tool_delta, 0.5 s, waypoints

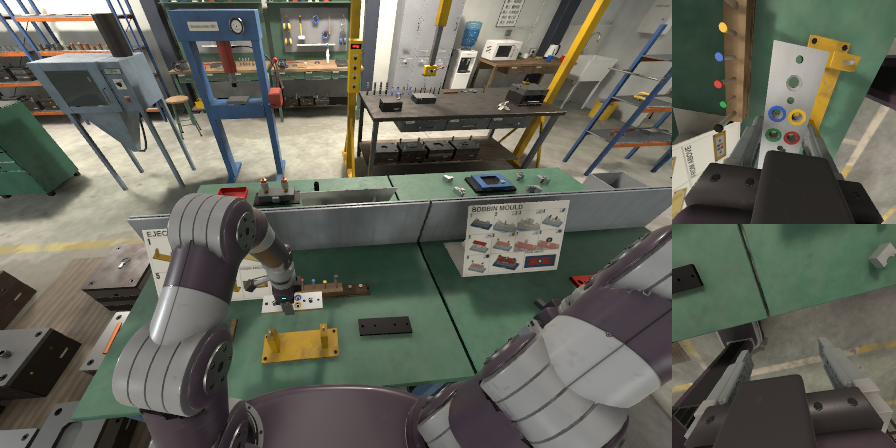R 493 601 222, 0 100 0, 100 0 2, 94. L -144 688 371, 1 100 1, 9 1 -100, 56. Base. Camera 859, 0 69 72, 100 0 0

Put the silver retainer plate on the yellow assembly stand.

R499500500500500500500 L509573512498501500489 B500500500
